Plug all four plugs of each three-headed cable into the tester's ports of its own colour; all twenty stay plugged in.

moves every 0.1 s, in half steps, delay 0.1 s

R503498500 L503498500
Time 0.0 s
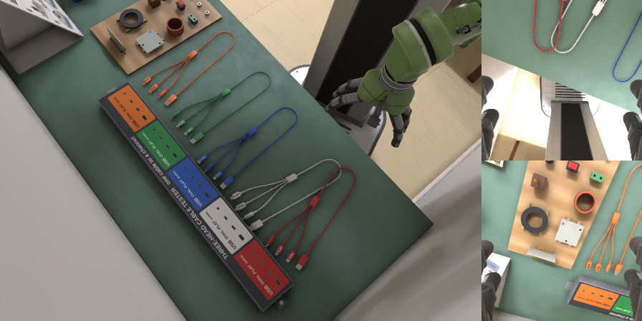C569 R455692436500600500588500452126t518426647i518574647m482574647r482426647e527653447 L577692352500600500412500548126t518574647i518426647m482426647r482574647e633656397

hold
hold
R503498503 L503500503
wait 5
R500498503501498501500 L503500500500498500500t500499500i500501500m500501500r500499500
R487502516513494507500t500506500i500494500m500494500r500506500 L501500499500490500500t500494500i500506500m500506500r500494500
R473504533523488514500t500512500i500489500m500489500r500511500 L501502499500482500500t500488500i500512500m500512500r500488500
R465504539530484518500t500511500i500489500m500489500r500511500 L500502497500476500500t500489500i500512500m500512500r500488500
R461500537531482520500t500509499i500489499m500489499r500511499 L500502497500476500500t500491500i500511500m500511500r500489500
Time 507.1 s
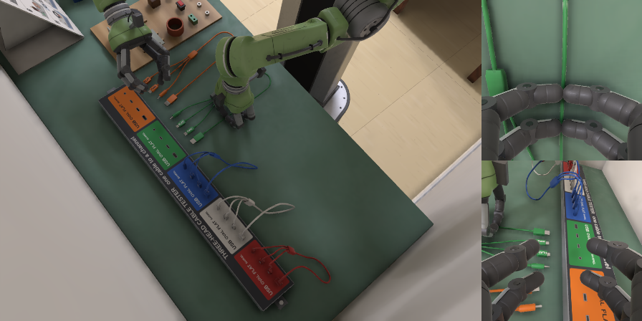C569 R464718384547545424426474439032t518478645i518526645m482518644r482482644e499681472 L511745379500600500564500423000t518508631i518494631m482493632r482507632e579687415

Rt500491502 Lt500495499i500506499m500501498r500499498
Lt500497497i500506496m500506496r500494496
Lt500491493i500513491m500514491r500486491
Lt500487490i500520485m500521486r500479486
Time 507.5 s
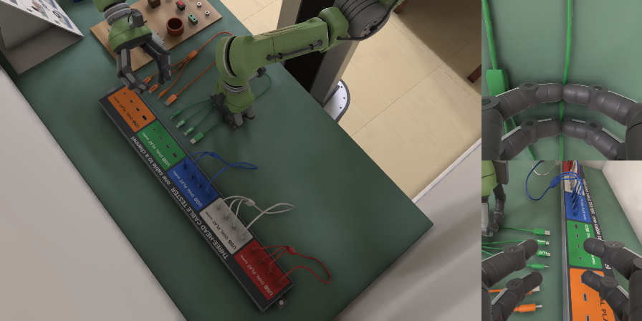C569 R464718384547545424426474439043t518470647i518529647m482529646r482471646e499681472 L511745378500600500564500423000t518507632i518495632m482493632r482507631e579687414

R506498499 L504498501t500485489i500522483m500523483r500477484
R525496486496496502500 L506476499499498502500
R547496473491492506500 L505450496499496504500
R559496466490488507500 L511432488503494512500
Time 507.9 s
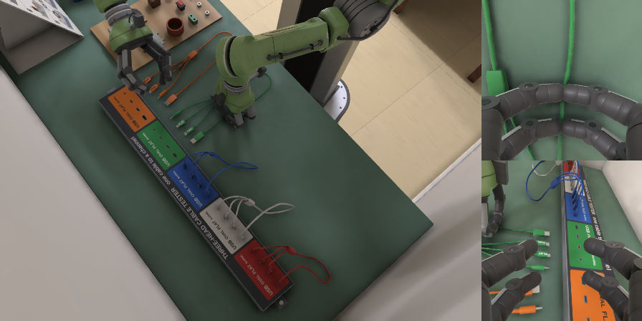C569 R467718382548545424427472438043t518470647i518529647m482529646r482470646e501682472 L511742378499600500564501423000t518507632i518495632m482493632r482507632e580686415

R562496466490488507500 L520428480506490522500
R559494467488488506500 L524432473508486526500
R559496467488490506500 L526434472509486529500
R558496465488490506500 L524436471509486529500
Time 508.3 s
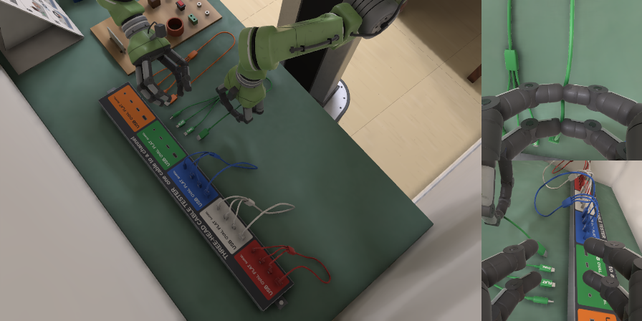C569 R479717375552541425434464434043t518470647i518529647m482529646r482470646e505683472 L514728374483599504569514429000t518507632i518495632m482493632r482507632e586686416

R555496469489490505500 L524440473507486528500
R536498482493492502500 L515462483504490518500
R515498493 L506486495
hold
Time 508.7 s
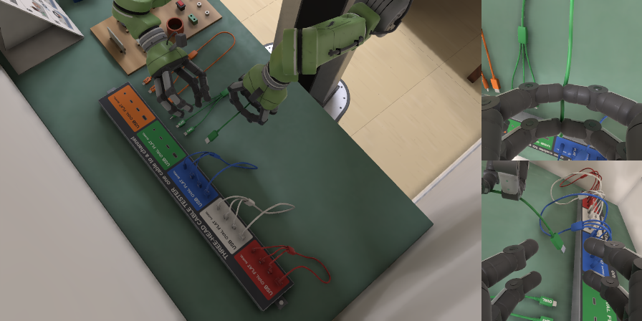C569 R488717369555539426439458433043t518470647i518529647m482529646r482470646e506684471 L518718369467594506571528436000t518507632i518495632m482493632r482507632e589686417

hold
hold
hold
hold
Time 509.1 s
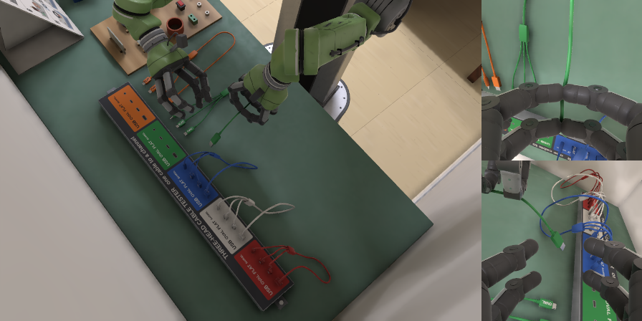C569 R488717369555538426439458433043t518470647i518529647m482529646r482470646e506684471 L517718369468594506571528436000t518507632i518495632m482493632r482507632e589686417

hold
hold
hold
hold
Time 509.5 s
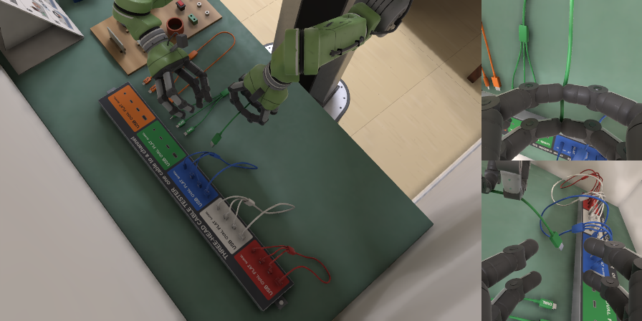C569 R488717369555538426439458433043t518470647i518529647m482529646r482470646e506684471 L517718369468594506571528435000t518507632i518495632m482493632r482507632e589686417

R516506495486508502500
R534514488475518504500
R545522486468522504500
R543520485466522505500
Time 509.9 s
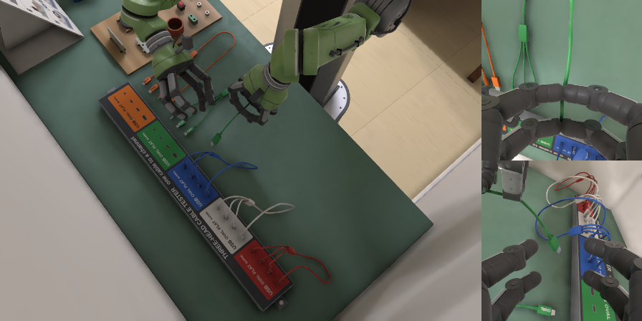C569 R492719367549531418435450443043t518470647i518529647m482529646r482470646e512687477 L517718369468594506571528436000t518507632i518495632m482493632r482507632e589686417

R542520484466522505500
R540520482466522505500
R540520480468522504500
R539518474469520502500
